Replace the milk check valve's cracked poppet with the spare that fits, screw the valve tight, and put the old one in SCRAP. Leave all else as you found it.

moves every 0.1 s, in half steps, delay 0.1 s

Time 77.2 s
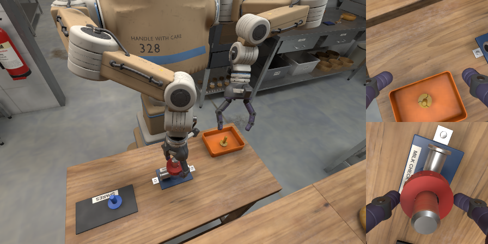C548 R503637326500600500561500421064t500459646i500540647e455548343 L552613351501584446400500498080t500549646i500452647e598537407

hold
R497498504500470500500
R497498504500420500500
R496498502499388498500
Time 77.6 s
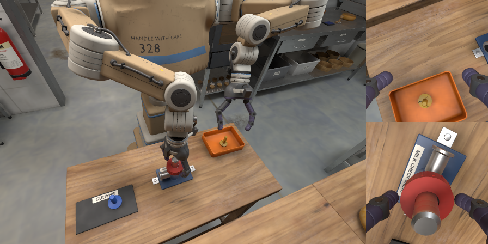C548 R503638326500600500587500450064t500459646i500540647e456547343 L552613351501584446400500498080t500549646i500452647e598537407

R496498502499380498500e506474508
R496498502500380500500
R497498504500380500500t500501500i500499500
R497498504500410500500t500505500i500495500e504496503
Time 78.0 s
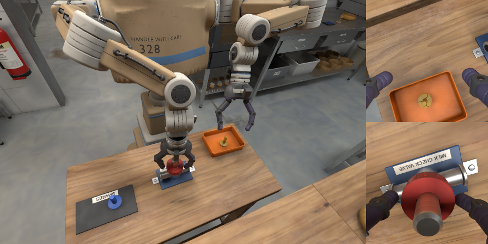C548 R503638326500600500594500533064t500459646i500540647e456542345 L552613351501584446400500498080t500549646i500452647e598537407

R496498502500456500500
Rt500505500i500495500
Rt500505500i500495500
Rt500505500i500500499
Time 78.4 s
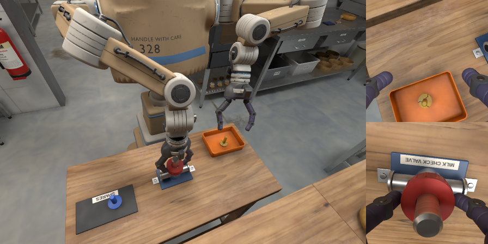C548 R502638326500600500591500542053t500466646i500536646e456542345 L552613351501584446400500498080t500549646i500452647e598537407

Rt500506499i500489498
Rt500518495i500471492
Rt500529490i500456483
R498496501500524500500t500530489i500455481
R496496502500562500500i500456482
R496496502500580500500t500528491i500459484
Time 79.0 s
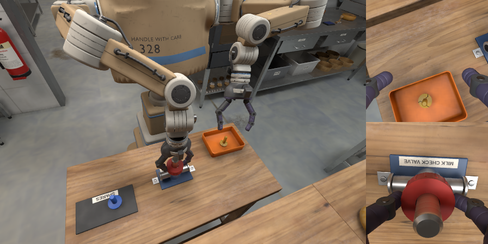C548 R502638326500600500599500516050t500467645i500534646e456544344 L552613351501584446400500498080t500549646i500452647e598537407

R496496502500578500500t500526492i500461486
R498496501500572500500t500525493i500463487
R498496501498568501500t500524493i500464488
R496496502498568501500i500465488
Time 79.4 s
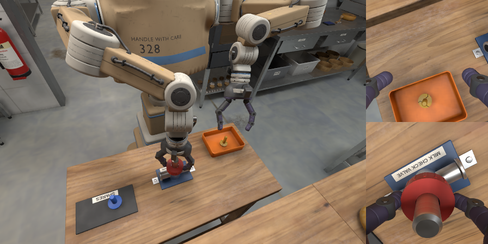C548 R503638326500600500595500470051t500467646i500534646e455547343 L552613351501584446400500498080t500549646i500452647e598537407

R496496502500568500500t500523493
R496496502499570498500i500466489e503506501
R497496504499568498500e501498502
R498498501500554500500
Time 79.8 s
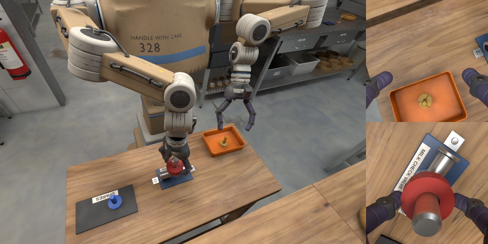C548 R502638325500600499567500425050t500467646i500534646e455548343 L552613351501584446400500498080t500549646i500452647e598536406

R501498506502528499500
hold
hold
Rt500521494i500469490
Rt500510498i500485497
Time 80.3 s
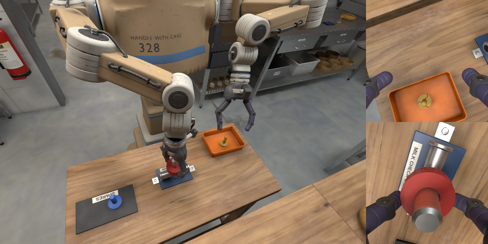C548 R501638325500600500562500422050t500467646i500534646e454549343 L552613351501584446400500498080t500549646i500452647e598537407

Rt500499500i500500501
Rt500498500i500502500
Rt500496500i500504500
Rt500492500i500508499
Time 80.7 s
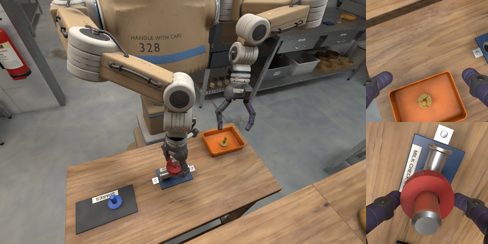C548 R503638326500600500561500421058t500463646i500537647e455549343 L553613351501584446400500498080t500549646i500452647e598537407

Rt500491500i500508500
Rt500494500i500505500
Rt500499500i500501500
R496486502t500490500i500510500
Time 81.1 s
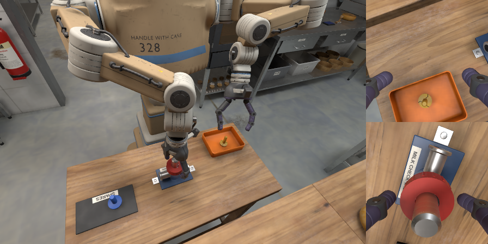C548 R502638326500600500561500421071t500456646i500543647e455549343 L552613351501584446400500498080t500549646i500452647e598537407

R496468502
R499444503t500492500e503458507
R499422503e502432513
R493412503499500498500e492428511
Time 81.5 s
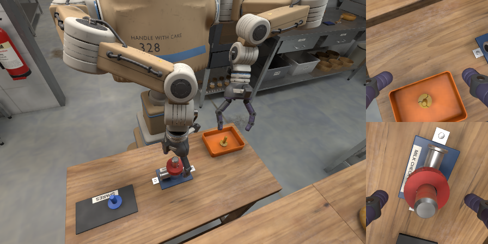C548 R503627326500600500561500421089t500447646i500552647e454540344 L552613351501584446400500498080t500549646i500452647e598537407

R484418503500504496500
R467438500506510488500
R445456497508516479500
R428470499509522472500
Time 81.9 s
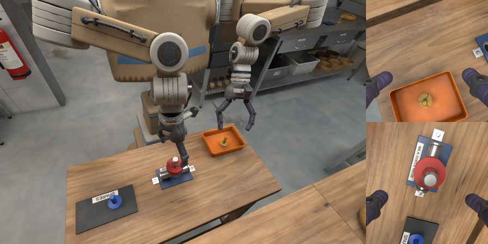C548 R495613326512599502554495416089t500447646i500553647e439531340 L553613351501584446400500498080t500549646i500452647e598537407

R420476500511526468500
R420478500516526468500
R420480500516524468500
R422482499517524470500
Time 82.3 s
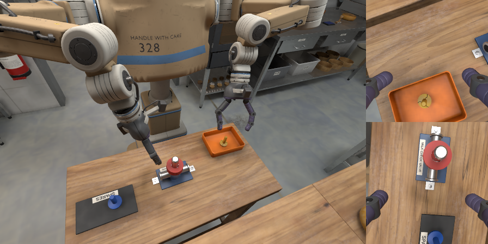C548 R479609325536593507535493407089t500447646i500553647e406537336 L552613351501584446400500498080t500549646i500452647e598537407

R420480498518524469500
R431482500518520472500
R445486500516516477500
R465490501511510486500
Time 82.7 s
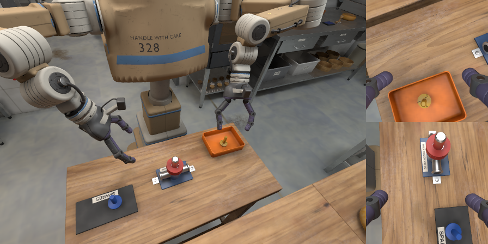C548 R467606325553584510522498402089t500447646i500553647e381544344 L552613351501584446400500498080t500549646i500452647e598537407

R487494502
R499496503502500499500
hold
hold
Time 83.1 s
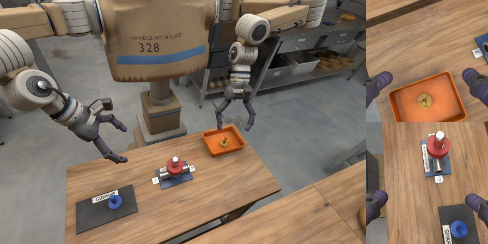C548 R465605325555583512520500402089t500447646i500553647e379545345 L552613351501584446400500498080t500549646i500452647e598537407

hold
R502498504
hold
hold
hold
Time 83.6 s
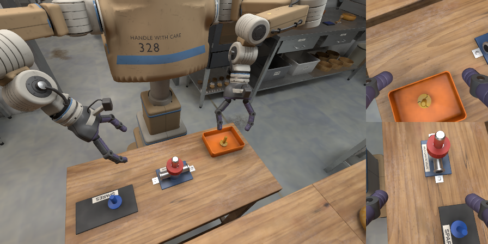C548 R465605325555583512520500402089t500447646i500553647e379545345 L552613351501584446400500498080t500549646i500452647e598537407

hold
hold
hold
hold
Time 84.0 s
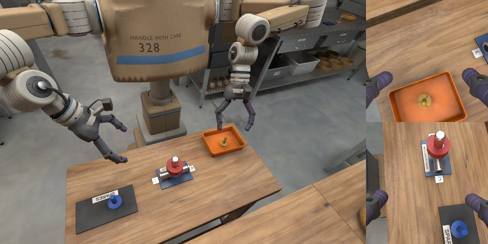C548 R465605325555583512521500402089t500447646i500553647e379545345 L552613351501584446400500498080t500549646i500452647e598537407

hold
hold
hold
hold
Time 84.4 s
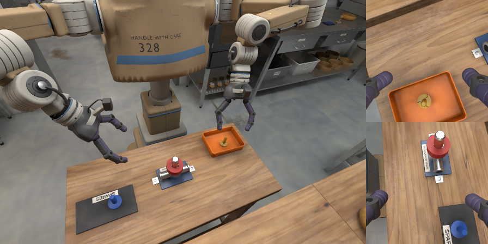C548 R465605325555583512521500402089t500447646i500553647e379545345 L552613351501584446400500498080t500549646i500452647e598537407

done
